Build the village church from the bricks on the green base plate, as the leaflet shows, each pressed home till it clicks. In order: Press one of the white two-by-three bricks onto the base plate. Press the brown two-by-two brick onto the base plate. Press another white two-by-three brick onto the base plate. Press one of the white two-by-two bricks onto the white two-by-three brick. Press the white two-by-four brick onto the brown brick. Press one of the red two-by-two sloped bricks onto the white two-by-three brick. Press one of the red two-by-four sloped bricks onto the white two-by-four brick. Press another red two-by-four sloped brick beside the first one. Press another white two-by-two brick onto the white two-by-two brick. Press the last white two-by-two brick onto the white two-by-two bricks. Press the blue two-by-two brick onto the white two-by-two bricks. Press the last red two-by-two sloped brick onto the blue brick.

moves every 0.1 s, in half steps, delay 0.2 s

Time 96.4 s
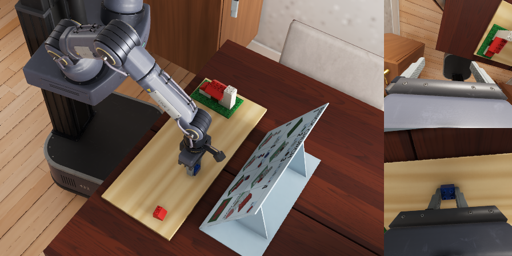C554 R509842467500600500446500416031e457728489 L546787595500600500463500407110e488703641

R505464513
R513432531
R526424561
R535440581500502500500
R541452592
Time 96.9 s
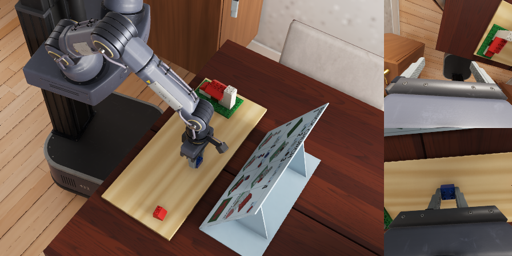C554 R511833471500600499446500416031e455724492 L546787595500600500463500407110e488703641

R541458592500504500500
R541466592
R541470592e520496535
R539476593500502500500
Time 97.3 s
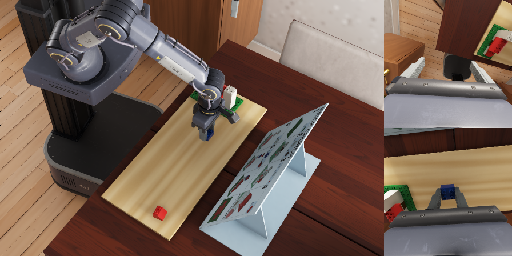C554 R520823490500600499444499417031e457718501 L546787595500600500463500407110e488703641

R540478590500504500500
R540482590
R540486590502502499500
R541492592502502499500
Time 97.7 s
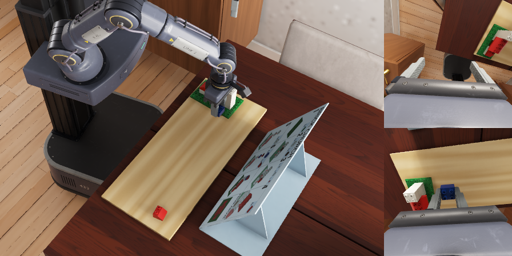C554 R528818509500600499442499418031e462717510 L546787595500600500463500407110e488704641

R538496586500502500500
R530500568500502500500
R518500543
R508500521
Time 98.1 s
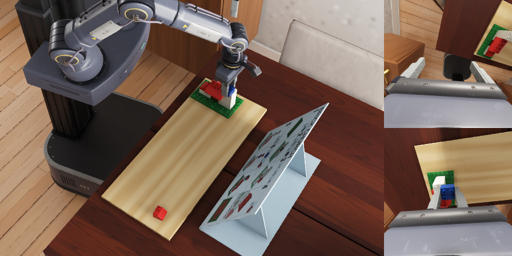C554 R537817528499600499441499419031e469719519 L546787595500600500463500407110e487704641

R501500506
hold
hold
hold
hold
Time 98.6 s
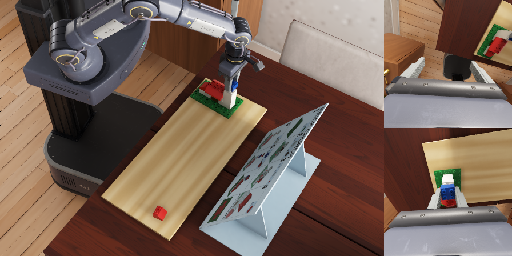C554 R539817532500600500441500419031e471721523 L546787595500600500463500407110e487704641

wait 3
R496506498499500498500
R496512498498500497500
R499512498
R503506501
R498502501
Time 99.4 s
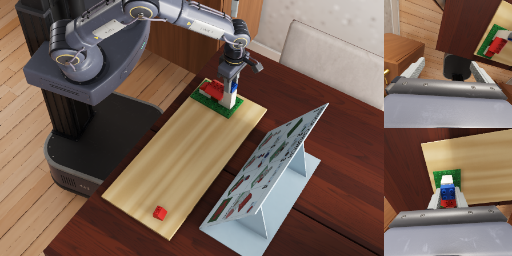C554 R539819532501600499441500419031e471721523 L546787595500600500463500407110e487704641

R496500500
hold
R496500498
R499502498
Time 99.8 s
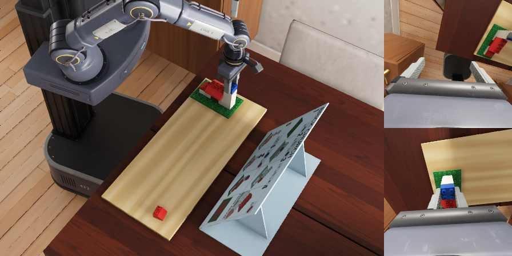C554 R539820532501600499441500419031e471721523 L546787595500600500463500407110e487704641

R499504498
R497512499
R497516499
R497516499
hold
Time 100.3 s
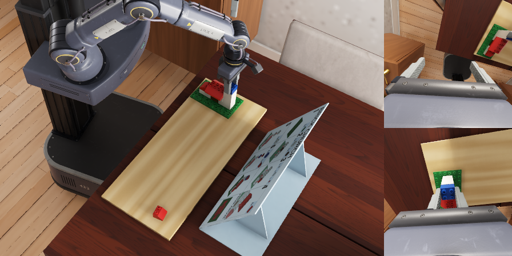C554 R539821532501600499441500419031e472721523 L546787595500600500463500407110e488704641

hold
R497516499
R497520499
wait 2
R497510499498500501510
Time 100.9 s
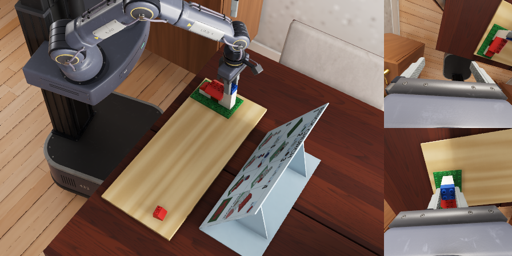C554 R539821532501600499441500419031e472722523 L546787595500600500463500407110e488704641

R497500499498500501514
R497498499
R497498499499500498500
hold
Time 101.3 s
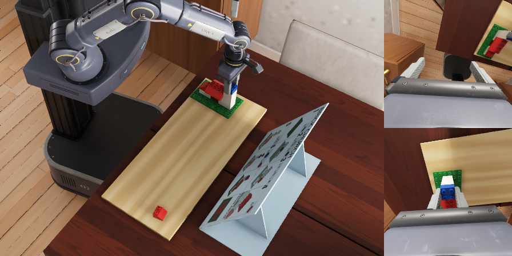C554 R539821532500600499441499419039e472722523 L547787595500600500463500407110e488704641

R498492501
R498470501
R495446496500500500503
R483446475500498500500
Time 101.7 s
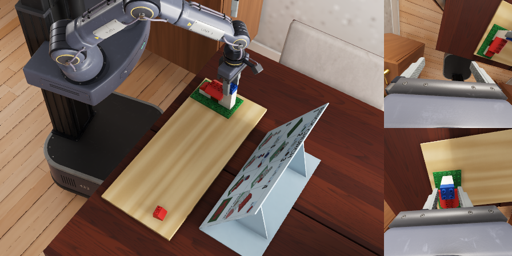C554 R539820532501600498441499419045e472721523 L546787595500600500463500407110e487704641

R471462450
R459482424500496500500
R450494409500494500500
R444502403501494502500
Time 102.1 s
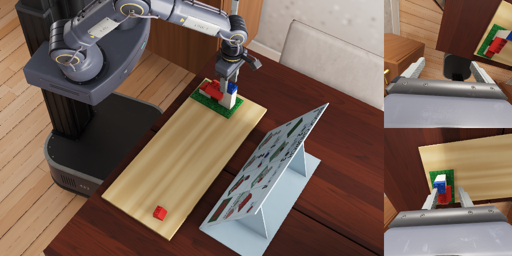C554 R535811525501600498442499419048e466716520 L546787595500600500463500407110e487704641

R445508405501496502500
R447514404500496500500
R444516403500494500500
R444518403500494500500
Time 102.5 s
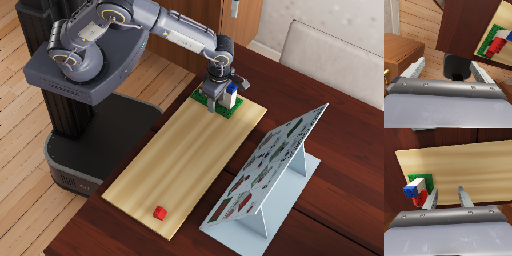C554 R524812504501600499445500416048e457713510 L546787595500600500463500407110e488704641

R445520405500496500500
R447524404500496500500
R446524402500494500500
R447524404500494500500
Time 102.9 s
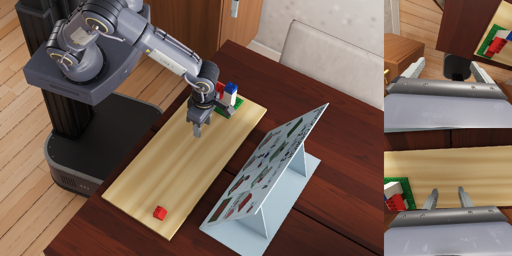C554 R513816484501600499448500414048e450713502 L546787595500600500463500407110e488704641

R445524405500496500500
R446526406500496500500
R448526405500494500500
R448526405498494501500
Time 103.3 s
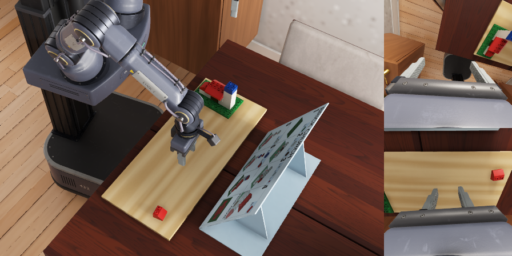C554 R502822463501600500452500413048e445716493 L546787595500600500463500407110e488704641

R448524405498496501500
R444526403500496500500
R447526408500494500500
R459526429
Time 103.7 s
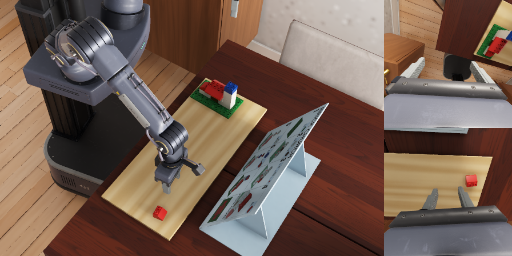C554 R491827442500600500455500411048e442722484 L546787595500600500463500407110e488704641

R475524457
R487514482
hold
R498498501
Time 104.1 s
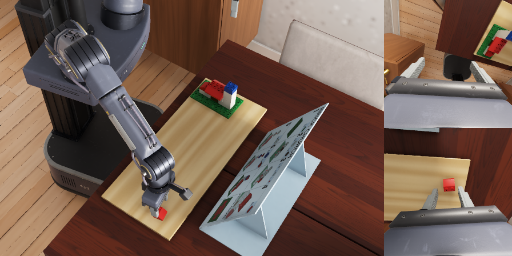C554 R483833429500600500457500410048e440729477 L546787595500600500463500407110e488704641

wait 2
R499498503500498500500
R499506503
R499520503500500500500
R499532503
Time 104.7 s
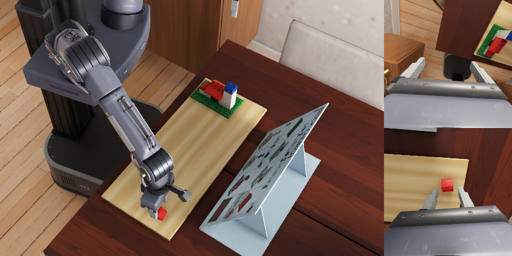C554 R483833429500600500457500409048e439730476 L546787595500600500463500407110e488704641

R499534503
R498528501500500500492
R498516501
R498506501
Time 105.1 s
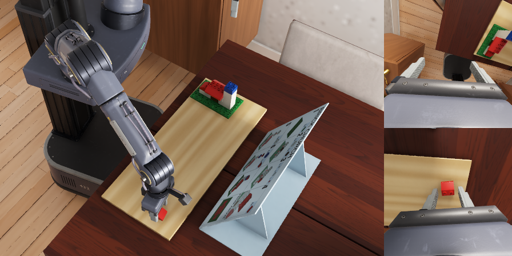C554 R483839429500600500458500409048e441733475 L546787595500600500463500407110e488704641

R499502503
hold
R501498502500500500460
hold
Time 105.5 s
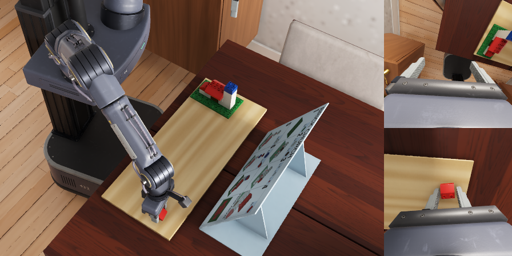C554 R483842429500600500458500409040e442734474 L546787595500600500463500407110e488704641

R498498501
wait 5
R500496504
hold
hold
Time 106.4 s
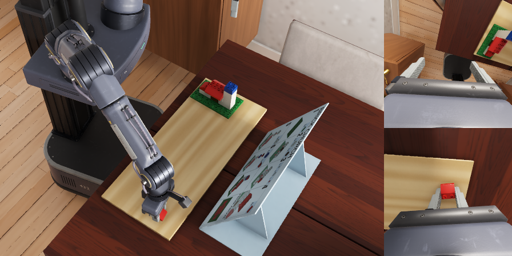C554 R483842429500600500458500409031e442734474 L546787595500600500463500407110e488704641

hold
R506464515500502500500
R517434534e489458525
R530426561500502500500
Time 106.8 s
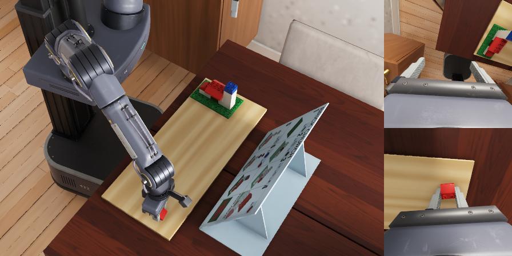C554 R483842429500600500458500409031e442734474 L546787595500600500463500407110e488704641

R540440581500504500500
R548452592500506500500
R548460592500506500500
R547466593500504500500
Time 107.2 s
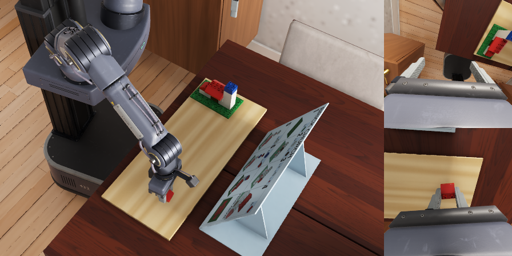C554 R489829440500600500456500410031e441724482 L546787595500600500463500407110e488703641

R546472591500504500500
R547476590500504500500
R549478594502506499500
R547480593
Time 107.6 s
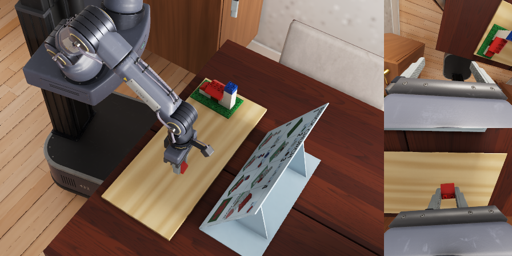C554 R499822459500600499452499412031e443717490 L546787595500600500463500407110e488703641

R546480591500504500500
R547482593500504500500
R547484590500506500500
R548484592
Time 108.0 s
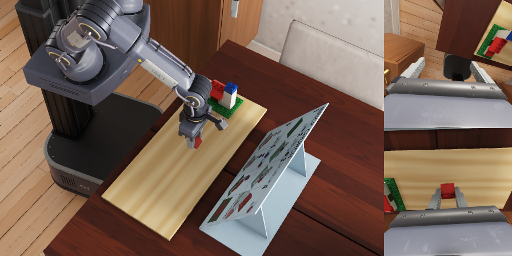C554 R510817479500600500449500414031e448714498 L546787595500600500463500407110e488703641

R548484592502504499500
R547486593502504499500
R546488591500506500500
R547490593500506500500
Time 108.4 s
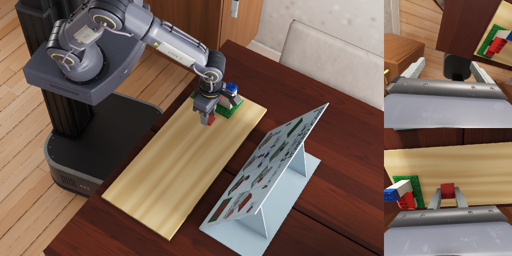C554 R520814498500600500446500416031e454713506 L546787595500600500463500407110e488703641

R546492589
R547494590502504499500
R544498585502504499500
R534500571500504500500
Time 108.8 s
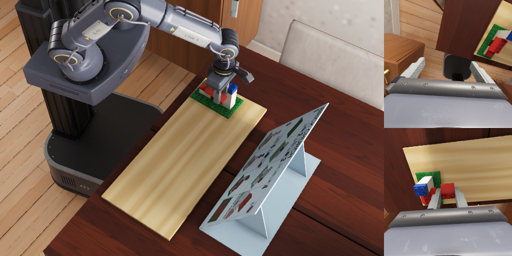C554 R530812517500600500443500418031e462715515 L546787595500600500463500407110e488703641

R520500544
R509500520
hold
hold
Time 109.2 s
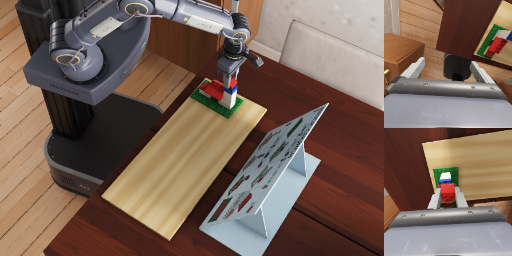C554 R538812532500600500441500419031e469718523 L546787595500600500463500407110e488703641

hold
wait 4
R496500498
hold
R497498499
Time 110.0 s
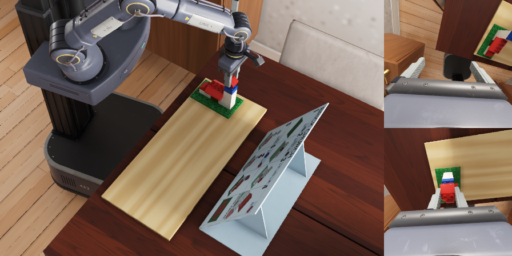C554 R538813532500600500441500419031e469718523 L546787595500600500463500407110e488703641

hold
R498502501
R497510499500502500500
R499514498
R500510500
